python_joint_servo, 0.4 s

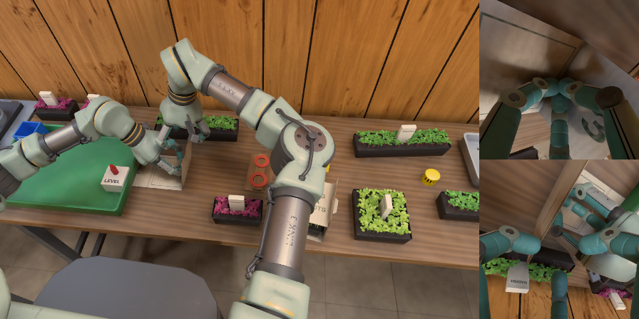R joints 89 12 -77 78 -124 109 119, 551 28 129, 0 24 -97, -2 97 24, 42, tips 0 -29 133, 25 15 132, -25 14 133. L joints 66 32 -68 93 -116 84 1, 527 43 21, 1 -56 -83, 87 -40 28, 0, tips 0 8 147, 5 -4 147, -7 -4 147. Torso joints 302. Base. Camera 68 -235 759, 56 14 -82, 16 -99 -5
right.servo_j([1.547, 0.205, -1.339, 1.353, -2.160, 1.903, 2.086])
right.gripper.move(0.042)
right.move_thumb(0.000, -0.029, 0.133)
right.move_index(0.025, 0.015, 0.132)
right.move_middle(-0.025, 0.014, 0.133)
left.servo_j([1.152, 0.559, -1.186, 1.629, -2.016, 1.465, 0.015])
left.gripper.move(0.000)
left.move_thumb(0.000, 0.008, 0.147)
left.move_index(0.005, -0.004, 0.147)
left.move_middle(-0.007, -0.004, 0.147)
torso.move(0.302)
base.move(0.000, 0.000, 0.000)

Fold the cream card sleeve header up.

right.servo_j([1.539, 0.207, -1.338, 1.355, -2.161, 1.897, 2.087])
right.gripper.move(0.044)
right.move_thumb(0.000, -0.031, 0.136)
right.move_middle(-0.025, 0.015, 0.132)
left.servo_j([1.152, 0.546, -1.188, 1.629, -2.024, 1.462, 0.028])
left.gripper.move(0.001)
left.move_thumb(0.000, -0.007, 0.138)
left.move_index(-0.013, 0.007, 0.133)
left.move_middle(0.011, 0.007, 0.134)
